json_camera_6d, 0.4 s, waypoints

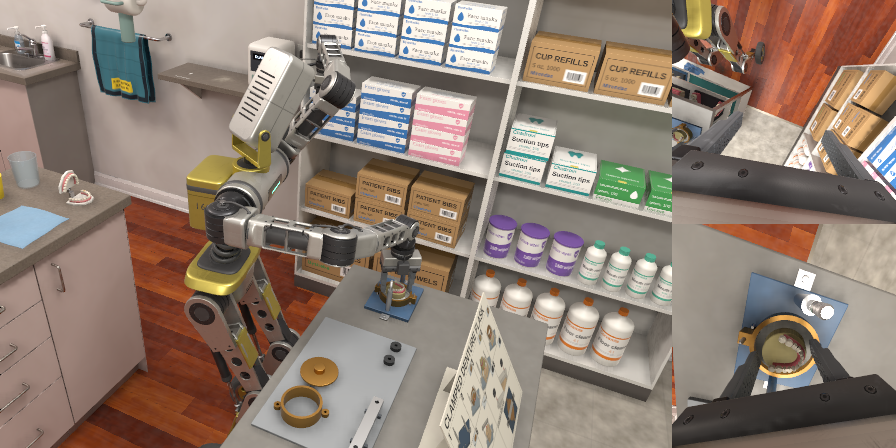R 179 188 1651, -7 85 52, 99 0 13, 68. L -43 -404 1912, -7 85 52, 22 -49 84, 110. Base. Camera 1052, 7 -85 -52
{"right": {"position": [0.179, 0.188, 1.651], "rotation": [-0.114, -0.523, 0.845, 0.991, 0.000, 0.133], "gripper": 0.068}, "left": {"position": [-0.043, -0.404, 1.912], "rotation": [-0.972, -0.174, 0.155, 0.223, -0.494, 0.841], "gripper": 0.110}, "base": [0.000, 0.000, 0.000]}

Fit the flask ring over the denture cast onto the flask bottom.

{"right": {"position": [0.181, 0.119, 1.600], "rotation": [-0.118, -0.523, 0.844, 0.991, -0.005, 0.135], "gripper": 0.068}, "left": {"position": [-0.043, -0.404, 1.912], "rotation": [-0.972, -0.174, 0.155, 0.223, -0.494, 0.841], "gripper": 0.110}, "base": [0.000, 0.000, 0.000]}
